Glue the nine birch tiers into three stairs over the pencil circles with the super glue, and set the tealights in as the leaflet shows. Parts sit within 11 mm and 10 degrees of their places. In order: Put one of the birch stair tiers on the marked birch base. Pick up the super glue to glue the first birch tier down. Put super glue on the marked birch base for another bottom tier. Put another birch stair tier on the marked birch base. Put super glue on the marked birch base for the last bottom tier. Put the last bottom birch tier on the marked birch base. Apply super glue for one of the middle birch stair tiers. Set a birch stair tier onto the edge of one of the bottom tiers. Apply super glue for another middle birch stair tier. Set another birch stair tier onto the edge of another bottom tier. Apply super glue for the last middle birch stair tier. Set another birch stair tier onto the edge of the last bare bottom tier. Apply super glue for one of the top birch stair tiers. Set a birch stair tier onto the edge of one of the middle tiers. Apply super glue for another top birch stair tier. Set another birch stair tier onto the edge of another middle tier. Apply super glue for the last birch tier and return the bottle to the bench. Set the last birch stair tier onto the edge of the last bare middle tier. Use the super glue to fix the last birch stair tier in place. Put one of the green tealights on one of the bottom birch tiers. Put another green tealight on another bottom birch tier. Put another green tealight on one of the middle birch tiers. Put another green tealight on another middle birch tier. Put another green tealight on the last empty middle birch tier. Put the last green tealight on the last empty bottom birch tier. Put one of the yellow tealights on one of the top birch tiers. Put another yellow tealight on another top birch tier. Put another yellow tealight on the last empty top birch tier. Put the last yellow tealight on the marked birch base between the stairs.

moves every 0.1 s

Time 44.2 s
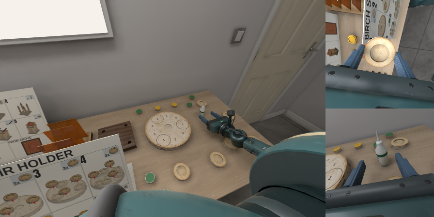C541 R560619379464522591593500537070e615581267 L376551252514599509527505404069e376530181 E479542

hold
R499502510
R498503520
R496504523
R495505519
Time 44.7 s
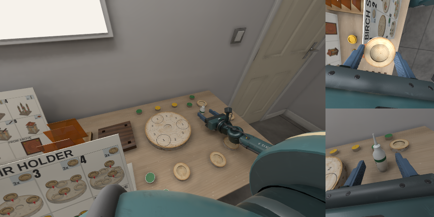C541 R559620385464522591593500537070e613583273 L376551252514599509527505404069e376530181 E479542

R494504516
R494503514
R497502509
hold
R500500500
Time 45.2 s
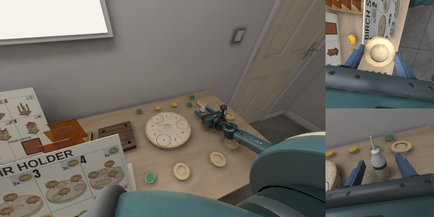C541 R557622391464523591593500537070e609586278 L376551252514599509527505404069e376530181 E479542

R500500500500500500460
R500500500500500500460
R500500500500500500460
R500500500500500500460
R500500500500500500460
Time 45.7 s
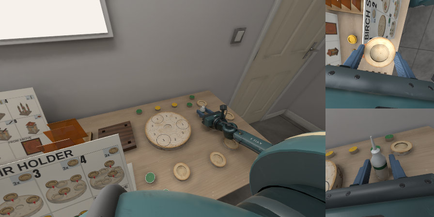C541 R557622391464523591593500537038e609585278 L376551252514599509527505404069e376530181 E479542

R500500500500500500460
R500500500500500500467
hold
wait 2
R494487497496500504500
R487476492491500509500
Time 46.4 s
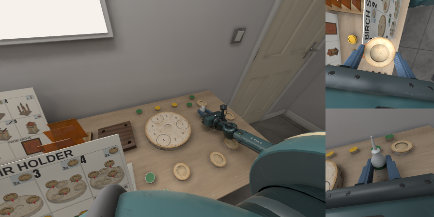C541 R556620391464523590593503537029e611582279 L376551252514599509527505404069e376530181 E479542

R479479486484500516500
R471490481478500521500
R467496478474500523500
R467498477473501523500
R467499477473502522500
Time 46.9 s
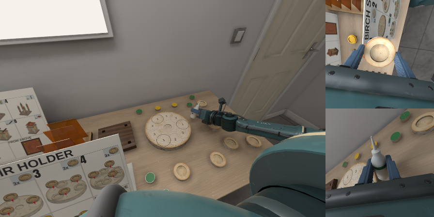C541 R542614381453542578584547526029e618562290 L376551252514599509527505404069e376530181 E479542

R467498477473503521500
R467498477472504520500
R467499477472505520500
R466498477471505519500
R466498477470505518500
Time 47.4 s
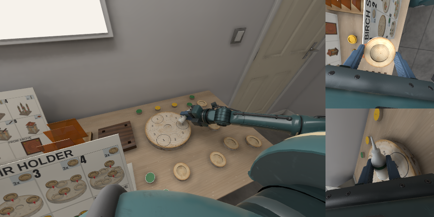C541 R524613369440556556561578487029e615556297 L376551252514599509527505404069e376530181 E479542

R466497477470506517500
R467498476470507516500
R466497476469507515500
R467497477469506514500
R467497477469506513500
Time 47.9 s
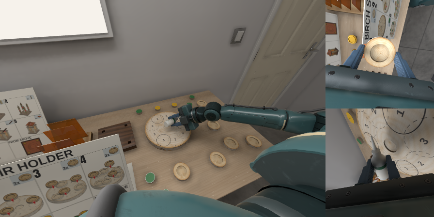C541 R507612357428562530535571439029e610560303 L376551252514599509527505404069e376530181 E479542

R467496476468507512500
R467496477467507510500
R467496477467506509500
R467497477467506509500
R469500477469506507500
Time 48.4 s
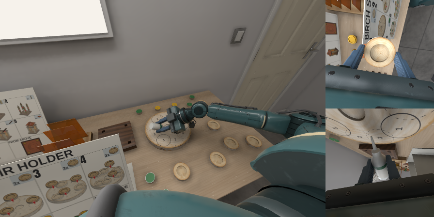C541 R490610344419558503517527405029e601567309 L376551252514599509527505404069e376530181 E479542

R475507481474504505500
R483512487482503503500
R492509494491501502500
hold
R500500500500500500500
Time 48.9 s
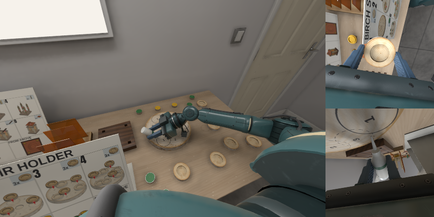C541 R482613338416553490512500401029e595573310 L376551252514599509527505404069e376530181 E479542

hold
hold
hold
R501502501
R501504501
R501505501
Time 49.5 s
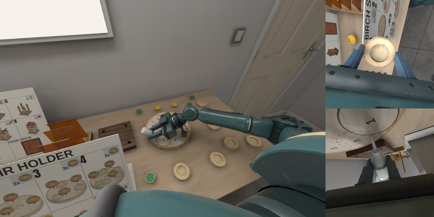C541 R482614338416553490511500401029e595574310 L376551252514599509527505404069e376530181 E479542

R501504501
R500504500
R500504500
R500504500
R500503500
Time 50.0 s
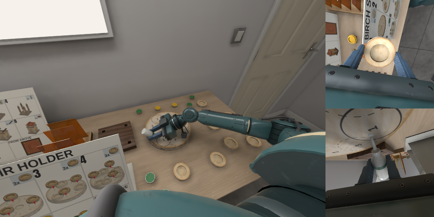C541 R482616339416553490511500401029e595575310 L376551252514599509527505404069e376530181 E479542

R500500500
hold
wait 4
R503500498
R507500496
R510499496
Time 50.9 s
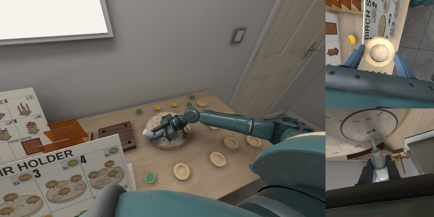C541 R484616338416553490511500401029e596574309 L376551252514599509527505404069e376530181 E479542

R510499497
R510500498
R510500497
R511500497
R510499497
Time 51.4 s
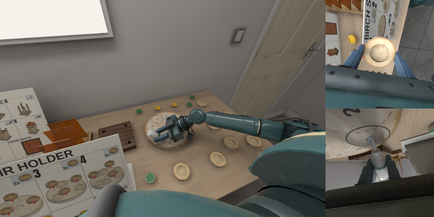C541 R490616336416553491511500401029e600572306 L376551252514599509527505404069e376530181 E479542

R506496498
R502493499
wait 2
R500500500
hold
R501499502 L502500501501500499500
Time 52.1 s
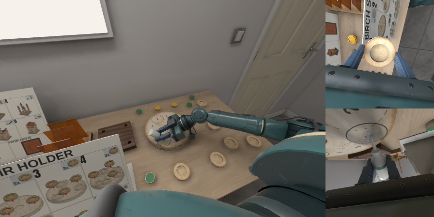C541 R491614336416553490511500401029e602571306 L376551252514599509527505404069e376530181 E479542

R507495514 L511502504507501496500
R515489527 L521504507514502493500
R521485539500500501500 L532504511520503490500
R524483544 L539504515523504487500
R525482546 L543503519524503485500
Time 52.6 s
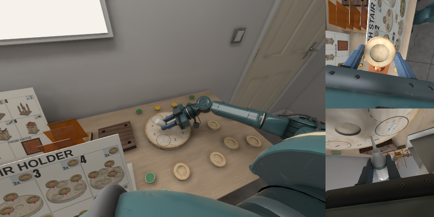C541 R499608351415552490512500401029e601569307 L388553257527590533525526407069e384526169 E479542

R524483544 L545502521523502483500
R519487534500500501500 L548499524521502480500
R512492523e495495507 L551496527518501478500
R505497511e498496504 L551492531512501475500
R502499504 L549489534504501473500
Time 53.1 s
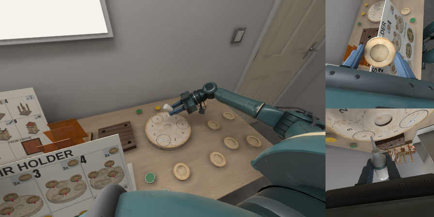C541 R507602366415551490512500401029e598567311 L412552271555560558536546419069e386529165 E479542

L544486535496502472500
L539484535489503473500
L536483535485503476500
L535482537484503478500
L536481539484502481500
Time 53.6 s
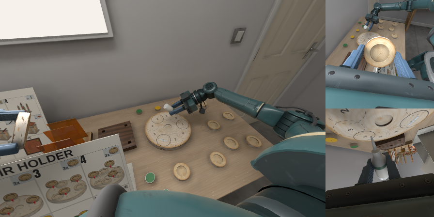C541 R507602366415551490512500401029e598567311 L433544290580538547547511412069e371537193 E479542

L536482541484501485500e489512571
L536483541486500490500
L536483542488498494500
L536484542491496499500
L535485543493495504500
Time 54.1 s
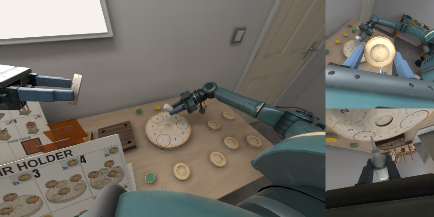C541 R507602366415551490512500401029e598567311 L451535312585534539547482414069e369539229 E479542

L536488542493494509500
L538490539493493513500
L542494533492492517500
L544498526491493521500e541445546
L544504516489494524500
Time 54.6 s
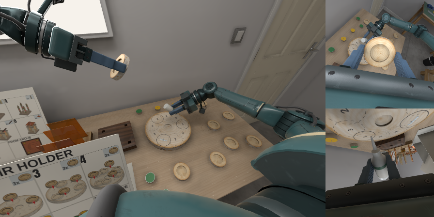C541 R507602366415551490512500401029e598567311 L472530331570559541560482422069e384519258 E479542

L542509507488495525500
L538515498487496526500
L534521493487498525500
L530533493488498523500
L525545495489499519500
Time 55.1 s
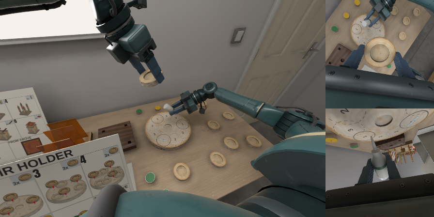C541 R507602366415551490512500401029e598567311 L492540332534590525571493430069e413500274 E479542

L518553499492499514500
L513556501494499511500
L509556503496499508500
L507557504497500506500e518519514
L505557505498500504500e515522513
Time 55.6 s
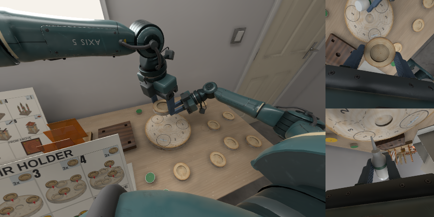C541 R507602366415551490512500401029e598567311 L499569332516598515572499431069e428507284 E479542

L503557506498500503500e513525512
L502557506
R500499500 L501557507500500501500
L501556507500500501500
L500555507
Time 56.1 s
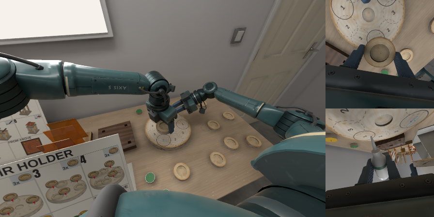C541 R507602366415551490512500401029e598567311 L500600336512599512572500431069e434522290 E479542

L500552507
L499545506
L499531504
L499517502
L500506501
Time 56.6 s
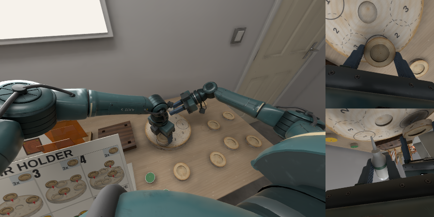C541 R507602366415551490512500401029e598567311 L500619338512599512572500431069e438535292 E479542

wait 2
L500500500
hold
L500502501
L499503501
L499504501
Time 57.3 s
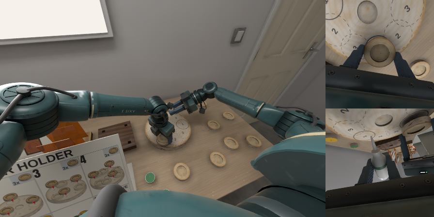C541 R507602366415551490512500401029e598567311 L500621339512599512572500431069e438536292 E479542

L499504501
L499504501
L499504500
L500504500
L500504500
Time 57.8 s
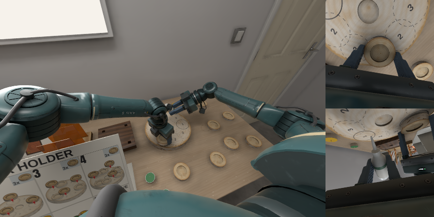C541 R507602366415551490512500401029e598567311 L499623339512599512572500431069e438537292 E479542

L500504500
L500503500
L500503500
L500500500
hold
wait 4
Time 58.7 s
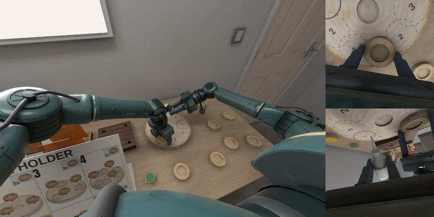C541 R507602366415551490512500401029e598567311 L499624339512599512572500431069e438538292 E479542

L500499500500500500517
hold
L500500500
hold
hold
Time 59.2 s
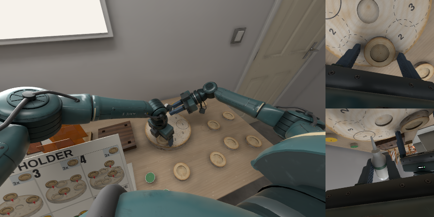C541 R507602366415551490512500401029e598567311 L499624339512599512572500431086e438538292 E479542

L497493499500499500500
L493482497
R491501501 L484474494500497500500
R476504502 L474473491500495500500
R461507504 L468475489500494500500
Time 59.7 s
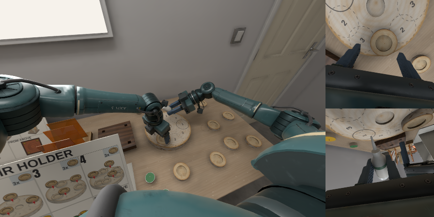C541 R503603367415551490512500401029e595569313 L493615336511598513575500434086e430530290 E479542

R452509505 L467476489500494500500
R449511506 L472480490499495500500
R449512506e461509516 L480486493499497500500
R457516505e465507512 L489493496
R471519503 L495497498
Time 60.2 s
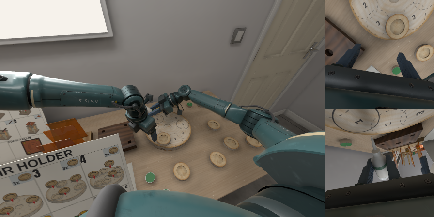C541 R478609369415551489512500401029e576574321 L481606332511598514580500440086e418522286 E479542

R485516502
R495508501
hold
hold
hold
R501501500
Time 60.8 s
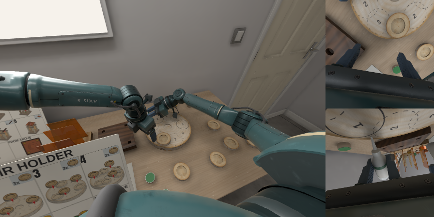C541 R474613369415551490512500401029e572576321 L481606332511598514580500440086e418522285 E479542

R502502500
R503503500
R502503500
R500504500
R499504500
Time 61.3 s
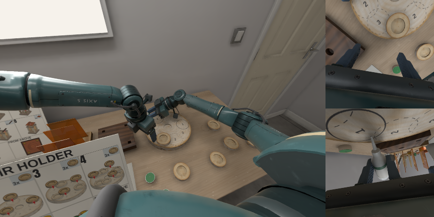C541 R474615369415551490512500401029e572577320 L481606332511598514580500440086e418522285 E479542

R500504500
R500503500
R500500500
hold
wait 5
R503500503
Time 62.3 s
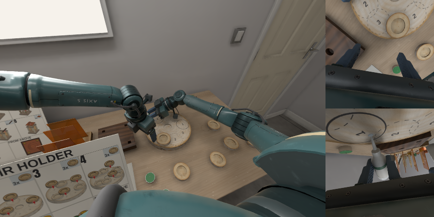C541 R474616370415551490512500401029e572577320 L481606332511598514580500440086e418522285 E479542

R506500506
R507500508
R507500508
R507500508
R508500508
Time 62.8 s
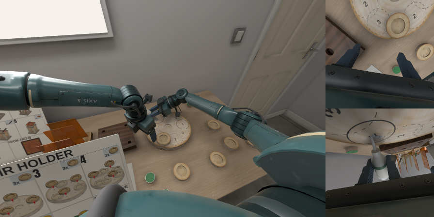C541 R478616374415551490512500401029e571577321 L481606332511598514580500440086e418522285 E479542

R508500508
R507499507
R504496504
R502493502
R501494500
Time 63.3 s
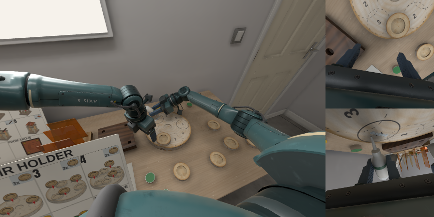C541 R481614376415551490512500401029e572576321 L481606332511598514580500440086e418522285 E479542

R500497500
hold
hold
R489487496 L491500507500498500500
R479475492 L481500514500495500500
R476472491 L472500520500493500500
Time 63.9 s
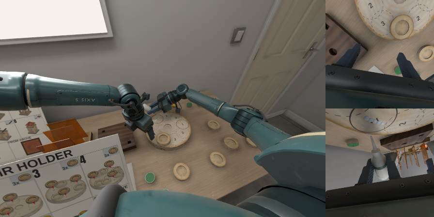C541 R476608374415551490512500401029e571574322 L477606334510599514582500442086e416522285 E479542

R480478493 L470500522500492500500
R489487496 L475500519500493500500
L483500513500495500500
L492500507
hold
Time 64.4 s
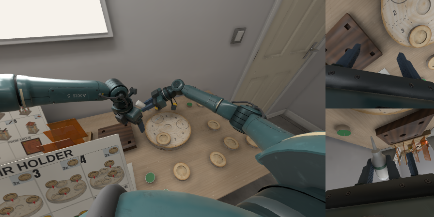C541 R471602372415551490512500401029e570573323 L466606342509599515587500451086e413524284 E479542

R500500500 L500500500
hold
hold
B500504500
B501510500
B501518500
